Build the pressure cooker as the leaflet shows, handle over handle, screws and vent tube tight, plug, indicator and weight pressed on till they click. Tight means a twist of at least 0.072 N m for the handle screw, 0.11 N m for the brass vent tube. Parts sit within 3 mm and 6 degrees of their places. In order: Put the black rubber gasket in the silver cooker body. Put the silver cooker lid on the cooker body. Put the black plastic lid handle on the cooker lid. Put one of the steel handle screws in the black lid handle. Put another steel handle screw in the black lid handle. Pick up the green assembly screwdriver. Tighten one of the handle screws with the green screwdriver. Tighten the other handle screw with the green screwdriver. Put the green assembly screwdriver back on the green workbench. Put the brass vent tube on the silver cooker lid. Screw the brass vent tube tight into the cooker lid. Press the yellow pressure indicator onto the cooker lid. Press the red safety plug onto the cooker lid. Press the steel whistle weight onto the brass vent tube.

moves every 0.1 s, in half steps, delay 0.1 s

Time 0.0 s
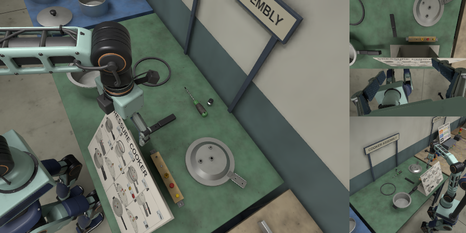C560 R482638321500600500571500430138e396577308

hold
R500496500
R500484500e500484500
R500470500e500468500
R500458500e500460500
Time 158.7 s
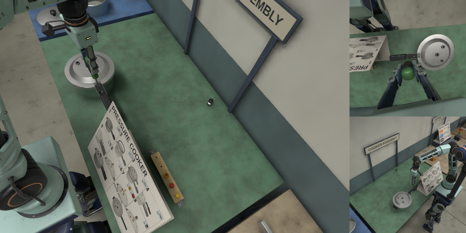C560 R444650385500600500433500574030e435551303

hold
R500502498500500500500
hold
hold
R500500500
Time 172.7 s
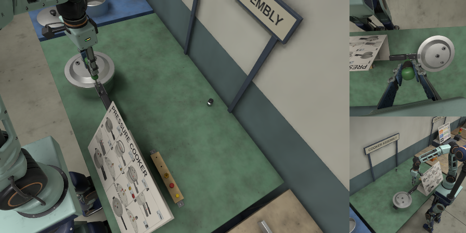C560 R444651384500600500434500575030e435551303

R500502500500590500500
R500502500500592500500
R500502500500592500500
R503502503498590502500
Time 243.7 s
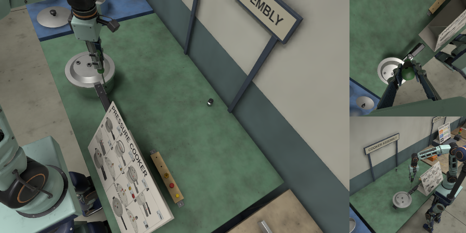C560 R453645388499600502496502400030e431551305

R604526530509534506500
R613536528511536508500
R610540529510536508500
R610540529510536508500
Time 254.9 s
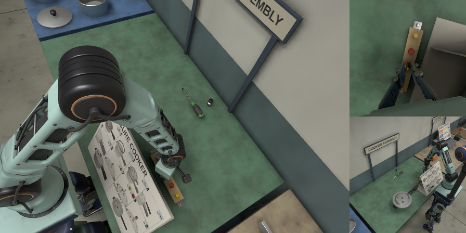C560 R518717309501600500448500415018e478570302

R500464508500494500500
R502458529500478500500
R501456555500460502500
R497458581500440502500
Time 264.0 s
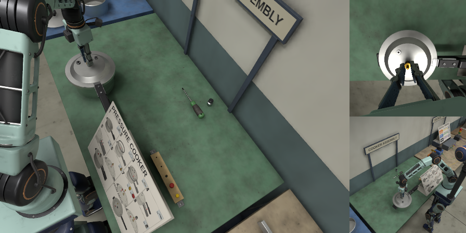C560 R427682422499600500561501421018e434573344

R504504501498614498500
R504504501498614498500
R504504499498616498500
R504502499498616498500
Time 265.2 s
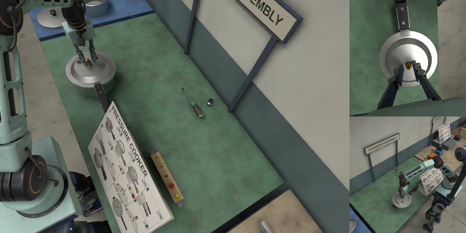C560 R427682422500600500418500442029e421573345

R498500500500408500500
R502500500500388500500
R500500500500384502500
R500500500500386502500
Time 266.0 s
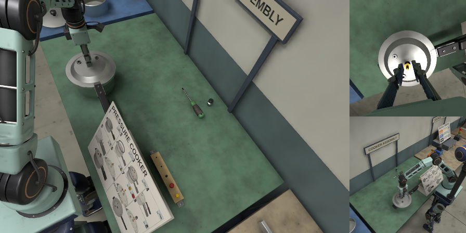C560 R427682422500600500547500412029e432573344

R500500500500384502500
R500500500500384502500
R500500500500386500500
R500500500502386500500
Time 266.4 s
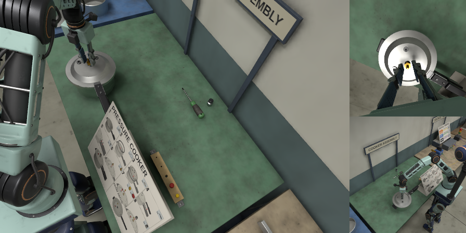C560 R427682422500600500598500480029e439574344

R500500500500386502500
R500500500500384502500
R498502502500384500500e538520502
R498502500502386500500
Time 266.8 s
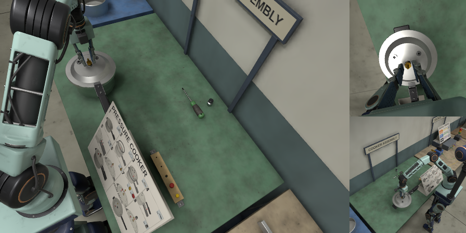C560 R427682422500600500578500562029e446577345

R500500500502384502500
R500498500500386500500
R500500500500386500500
R498500500502386500500
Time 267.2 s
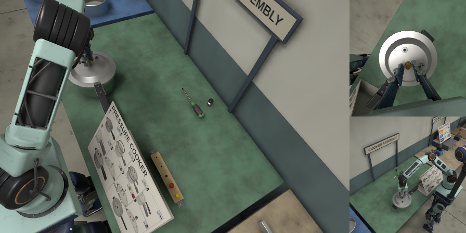C560 R427682422500600500503500600029e454581345

R500502498502384502500
R500500500500384502500
R500500502500394500500
R498500502500434500500
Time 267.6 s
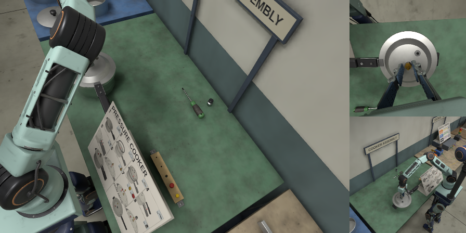C560 R427682422500600500425500566029e460586346

R498500498500476500500
hold
hold
R500502500500500500471
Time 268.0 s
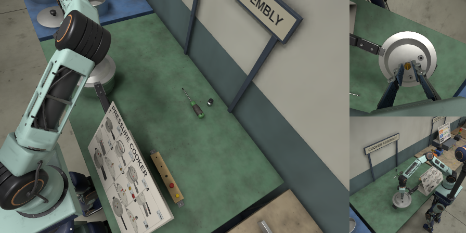C560 R427682422500600500409500541029e462587346

hold
R500500500
hold
hold
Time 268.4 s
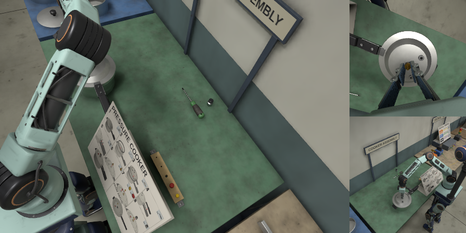C560 R427682422500600499409500541019e462587346

hold
R500500502500508500500
R500500502500550500500
R500502500500592500500
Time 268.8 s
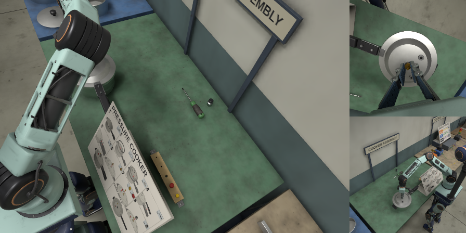C560 R427682422500600499410501544018e461587346

R500502500500610500500e478480497
R502502500498616500500
R502502500498616500500
R502502498498614498500
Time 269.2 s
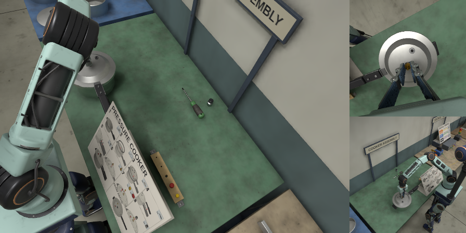C560 R427682422499600500476500597018e456583346

R502502498498616498500
R503502497498614498500
R503502497497614497500
R503502497496616499500
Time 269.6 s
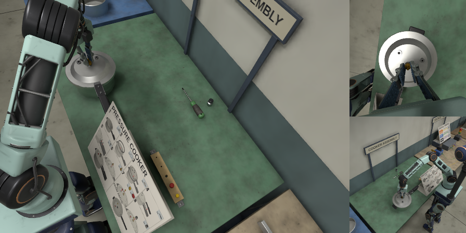C560 R427682423499600501559499581018e449578345

R503502497496614499500e473492500
R503502497496616499500
R501502496496616499500
R501502494498616500500
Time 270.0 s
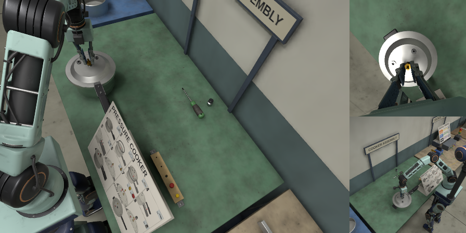C560 R427682423499600501600500506018e443576345

R501502494498614500500
R499502494498616500500
R499502496496616499500
R501502496496616499500
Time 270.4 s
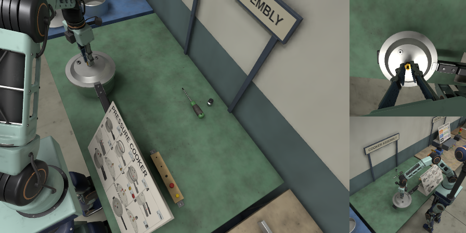C560 R427683422500600501569501427018e435573344

R500502498498614500500
R500502498498614498500
R500502498498616498500
R500502500498614500500
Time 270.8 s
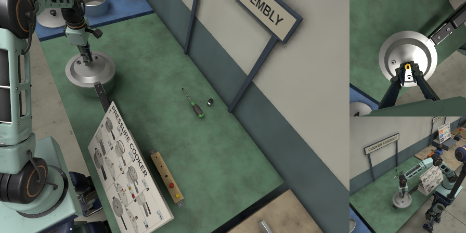C560 R427683422500600501489501401018e428573344

R500502500498616500500e475502503
R502502502498606498500
R502500502500566498500
R502500502500522498511
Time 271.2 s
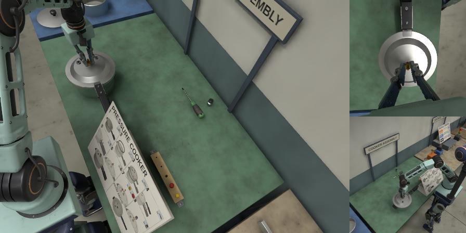C560 R427683422500600500425500434018e422573345

R503500503500504500500
R502500502
hold
R498500500500492498500
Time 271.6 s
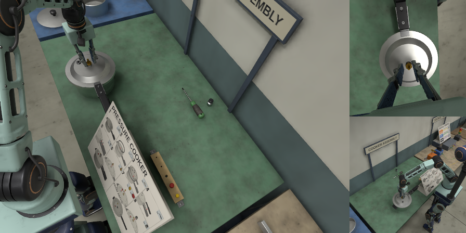C560 R427683422500600500418500442029e421573345

R500500500500452500500
R498500500500408500500
R502500500500388500500
R500500500500384502500
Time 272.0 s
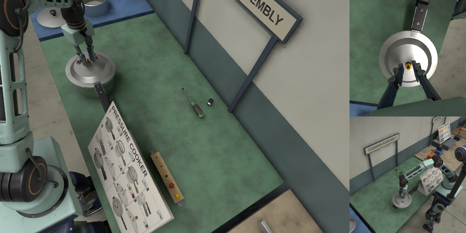C560 R427683422501600500453500412029e424573345

R500500500500386502500
R500500500500384500500
R498500500500384500500
R498500500500384502500
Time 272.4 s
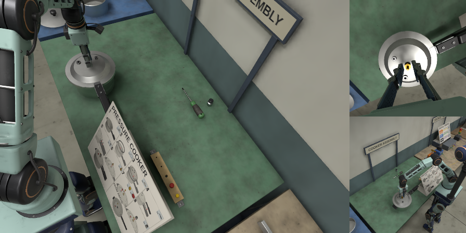C560 R427683422501600500537500407029e430573345

R500500500500384502500
R500500500500386502500
R500500500500386502500
R500500500502386500500
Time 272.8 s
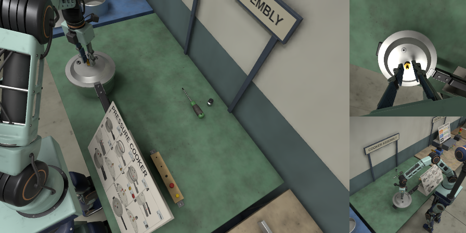C560 R427683422500600500595500469029e437574345

R500500500502384500500
R498500500500384500500e538514502
R500500500500386502500
R500500500500386502500
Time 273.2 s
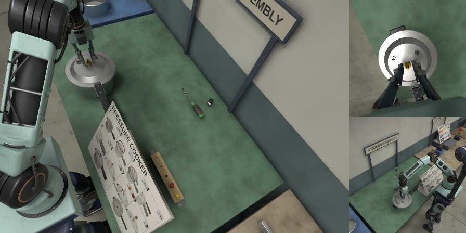C560 R427682422500600500585500553029e444576345

R498500500500384500500
R498502500500384500500
R500502500502386502500
R502500498502386502500
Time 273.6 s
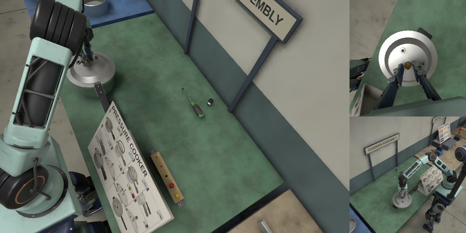C560 R427683422500600500514500599029e451580345

R500500500502384500500
R498500500500384500500
R498500500500386500500
R500500500502394500500
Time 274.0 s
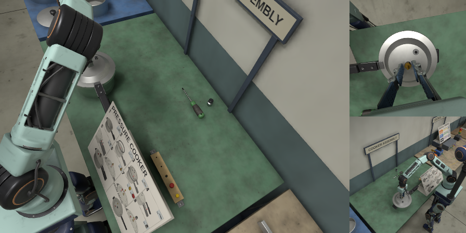C560 R427683422500600500433500574029e458584346

R500500500502432500500e522520503
R500500500500476500500
hold
hold
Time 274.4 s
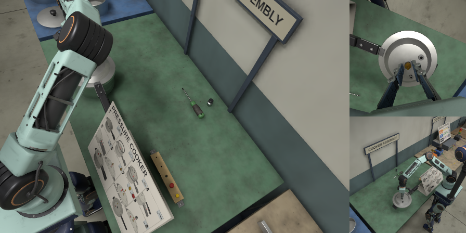C560 R427683422500600500409500541029e462588346

R500500500500502500471
hold
hold
hold
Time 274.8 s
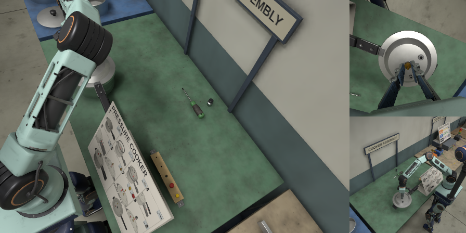C560 R427683422500600500409500542019e462588346

hold
hold
R500500500500508500500
R500502500500548500500
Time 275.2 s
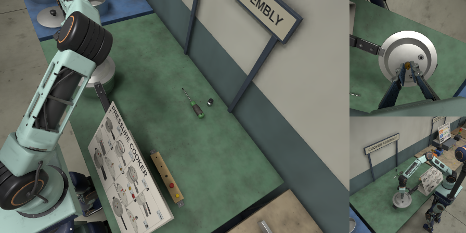C560 R427683422500600500410500543018e462588346

R500502500498592500500
R500502500498612500500
R500502500498616500500
R502502500498616500500
